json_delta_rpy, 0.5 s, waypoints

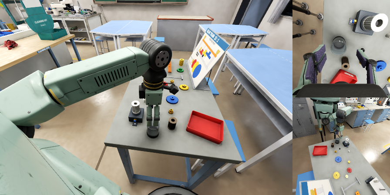R 497 194 128, 0 0 -100, 82 57 0, 80. Base. Camera 226 45 494, 63 40 -67, 54 -84 0

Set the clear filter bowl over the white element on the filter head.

{"arm": {"position": {"x": -3.3, "y": -11.2, "z": -22.6}, "rotation": {"roll": -0.7, "pitch": 0.1, "yaw": 20.9}}, "base": {"forward": -0.1, "left": 0.1, "turn_left": 0.0}}
